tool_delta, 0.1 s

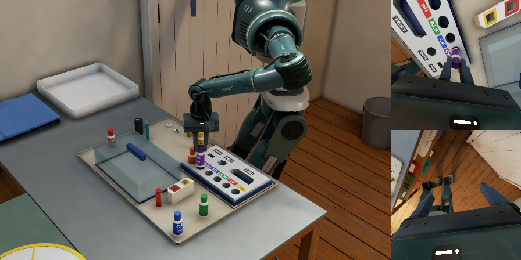R -7 635 2005, 0 100 0, -3 0 100, 110. L 21 874 1302, 0 100 0, -100 0 -8, 19. Base. Camera 985, 0 53 85, 100 0 0

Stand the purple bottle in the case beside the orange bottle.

L500500503500500500481 B500500500
